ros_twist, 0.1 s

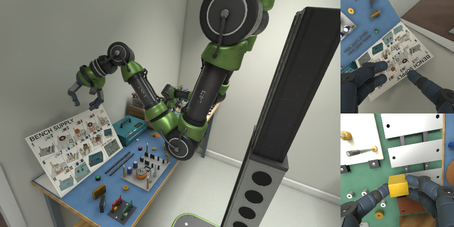R 484 -424 892, 1 0 -100, 9 100 0, 20, tips 0 -17 143, 12 20 146, -12 20 146. L 535 267 1242, 37 4 -93, 64 71 29, 31, tips 0 25 145, 12 -23 146, -12 -23 146. Base. Camera -1 706 1556, 35 -82 -46, -89 -44 9

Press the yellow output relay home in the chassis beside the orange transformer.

right_twist: {linear: {x: -0.050, y: 0.239, z: 0.026}, angular: {x: 0.03, y: -0.10, z: -0.75}}
right_gripper: {position: 0.006}
right_thumb: {thumb_x: 0.000, thumb_y: 0.000, thumb_z: 0.000}
right_index: {index_x: 0.000, index_y: 0.000, index_z: 0.000}
right_middle: {middle_x: 0.000, middle_y: 0.000, middle_z: 0.000}
left_twist: {linear: {x: 0.000, y: 0.000, z: 0.000}, angular: {x: 0.00, y: 0.00, z: 0.00}}
left_gripper: {position: 0.031}
left_thumb: {thumb_x: 0.000, thumb_y: 0.000, thumb_z: 0.000}
left_index: {index_x: 0.000, index_y: 0.000, index_z: 0.000}
left_middle: {middle_x: 0.000, middle_y: 0.000, middle_z: 0.000}
cmd_vel: {linear: {x: 0.000, y: 0.000}, angular: {z: 0.00}}
